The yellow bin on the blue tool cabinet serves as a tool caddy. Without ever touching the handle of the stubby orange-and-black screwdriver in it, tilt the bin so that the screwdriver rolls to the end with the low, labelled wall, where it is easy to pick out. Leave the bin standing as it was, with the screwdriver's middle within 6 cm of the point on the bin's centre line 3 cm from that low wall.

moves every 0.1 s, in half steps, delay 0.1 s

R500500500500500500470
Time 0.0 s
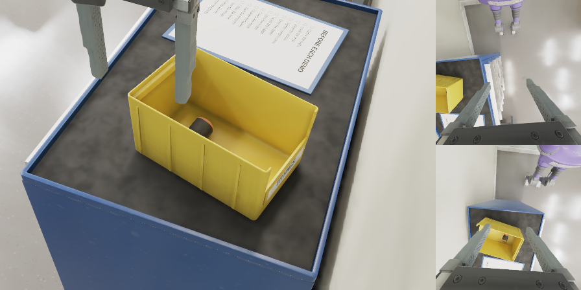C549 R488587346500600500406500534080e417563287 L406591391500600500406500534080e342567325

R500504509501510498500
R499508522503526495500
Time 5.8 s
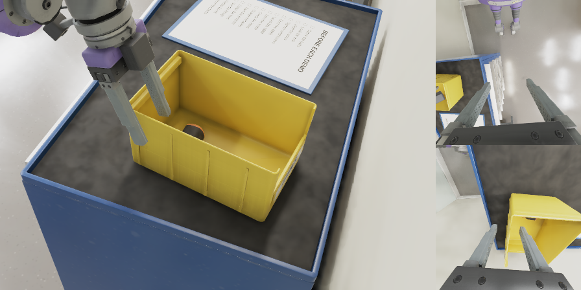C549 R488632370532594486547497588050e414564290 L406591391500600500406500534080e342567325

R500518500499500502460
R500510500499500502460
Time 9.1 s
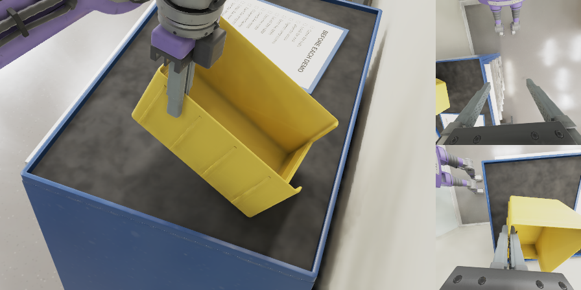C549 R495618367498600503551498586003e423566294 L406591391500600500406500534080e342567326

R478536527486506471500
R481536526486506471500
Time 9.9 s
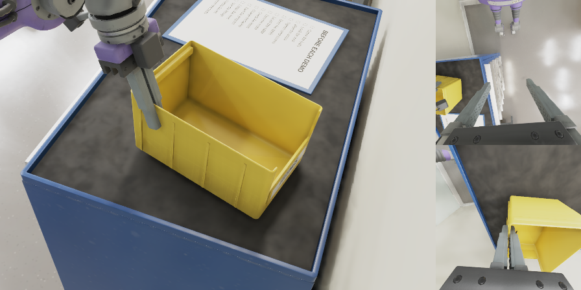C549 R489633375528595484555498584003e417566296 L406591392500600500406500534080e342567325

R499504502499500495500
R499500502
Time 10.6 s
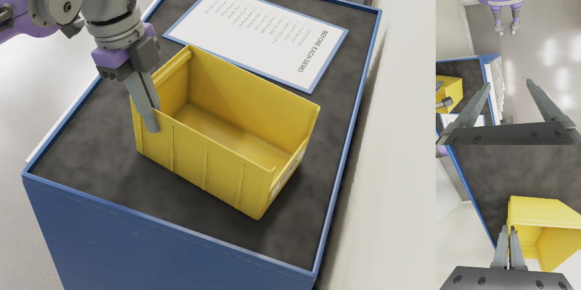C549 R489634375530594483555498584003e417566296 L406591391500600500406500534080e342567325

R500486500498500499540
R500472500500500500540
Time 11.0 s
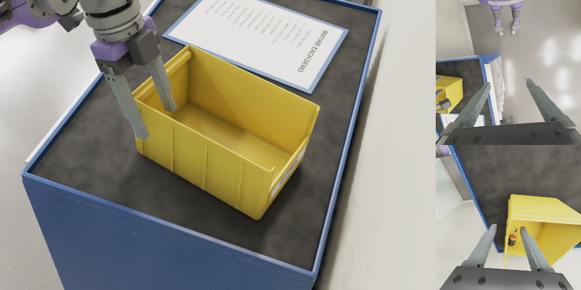C549 R489629375530594483555498584067e417566296 L406591392500600500406500534080e342567325

R477408484
R462416474
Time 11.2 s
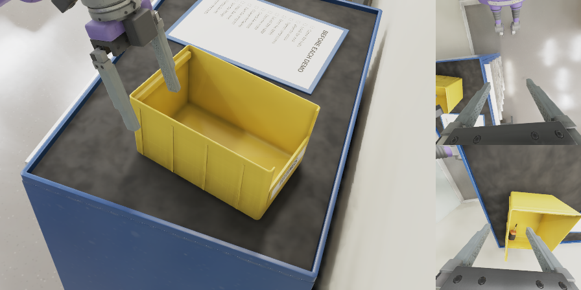C549 R487619374530594483555498584080e416565294 L406591391500600500406500534080e342567325

R454436467
R454458467
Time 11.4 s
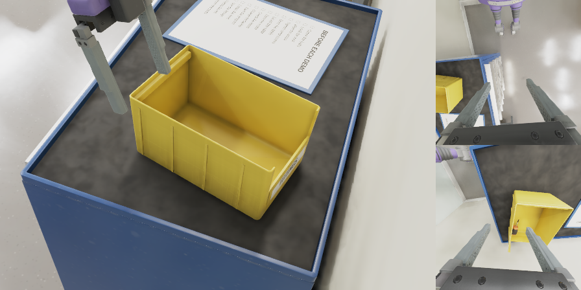C549 R484612372530594483555498584080e415564293 L406591392500600500406500534080e342567325

R470478480
hold
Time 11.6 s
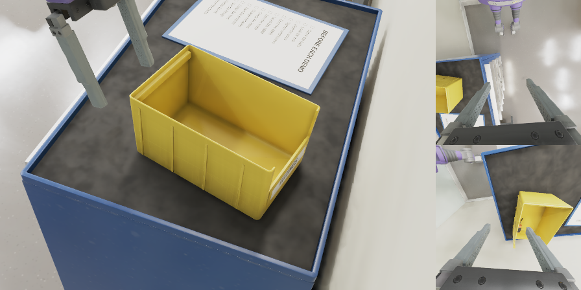C549 R479607368530594483555498584080e412563289 L406591391500600500406500534080e342567326

hold
hold
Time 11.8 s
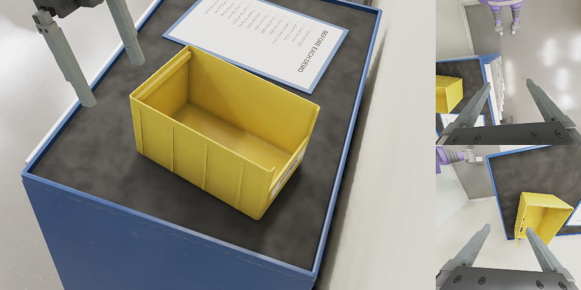C549 R477606367530594483555498584080e412563288 L406591391500600500406500534080e342567326

hold
hold
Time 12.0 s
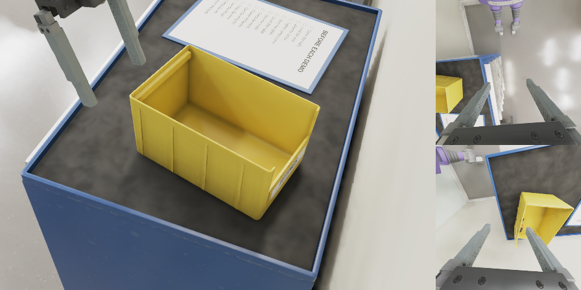C549 R477606367530594483555498584080e412563288 L406591392500600500406500534080e342567325

hold
R500500500
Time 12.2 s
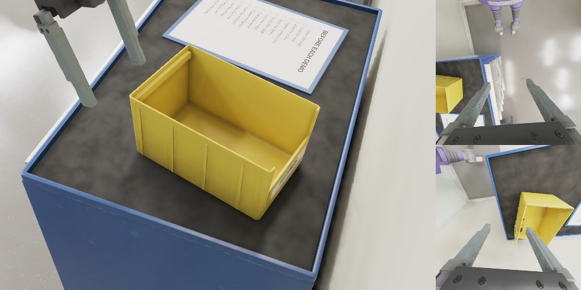C549 R477606367530594483555498584080e412563288 L406591391500600500406500534080e342567325

hold
hold
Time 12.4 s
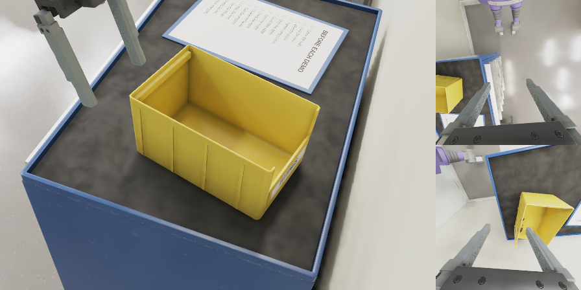C549 R477606367530594483555498584080e412563288 L406591391500600500406500534080e342567325

hold
hold
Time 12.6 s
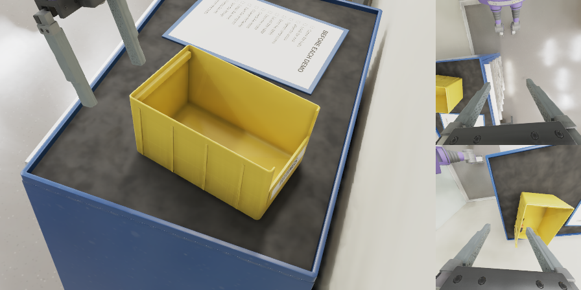C549 R477606367530594483555498584080e412563288 L406591391500600500406500534080e342567325

hold
hold
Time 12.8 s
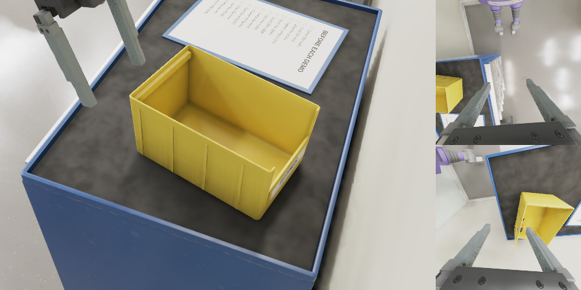C549 R477606367530594483555498584080e412563288 L406591391500600500406500534080e342567325

done
